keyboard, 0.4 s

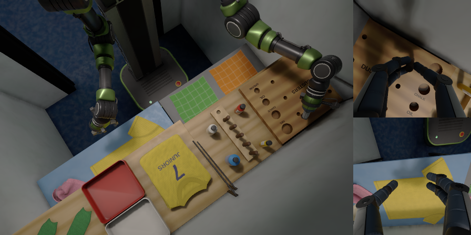R -351 1174 175, 0 100 0, 82 0 57, 60, tips 0 -39 145, 12 38 146, -12 38 146. L 531 944 207, 36 92 -16, -50 4 -86, 4, tips 0 10 144, 12 -11 145, -12 -13 146. Base. Camera 1376, 0 98 19, 100 0 0

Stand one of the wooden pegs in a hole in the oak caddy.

L> f1 i5 q10 j6 x4
